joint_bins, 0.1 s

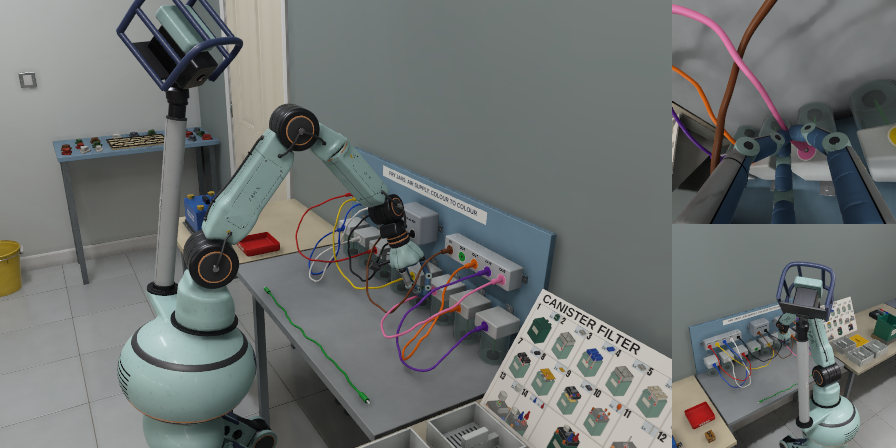R joints 8 20 110 -39 27 -1, 497 -150 114, 26 -34 -90, 88 46 7, 0, tips 0 1 146, 11 9 146, -8 4 149. Torso joints 215. Base. Camera -397 -1257 871, 46 81 -37, 87 -49 0

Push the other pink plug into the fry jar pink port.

128 128 127 129 128 127 45 128 128 128 128 128 128 128 128 128 128 128 128 128
